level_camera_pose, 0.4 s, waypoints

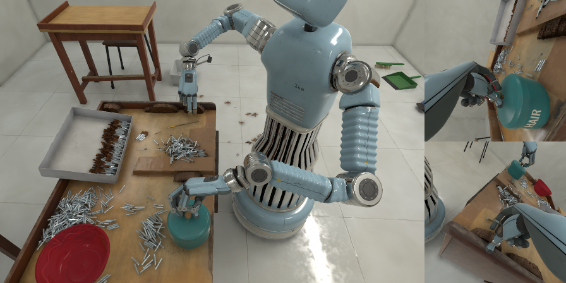R -87 735 948, 0 97 26, -3 26 -97, 44, tips 16 59 127, 25 119 127, 6 119 127, -9 63 71, -20 61 63. L -68 678 370, -18 85 -49, 97 7 -22, 26, tips 16 -67 127, 26 -110 127, 7 -110 127, -9 -63 72, -21 -61 62. Camera 782, 0 72 70, 100 0 0
R478684487500597526497526403044t500500500i500500500m500500500r500500500l500500500 L483669343482585451597507478026t500500500i500500500m500500500r500500500l500500500

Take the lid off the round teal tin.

R478685487500597525497525403043l501500500 L483670342482585451597507477012t500494500i500508500m500508500r499500500l501500500
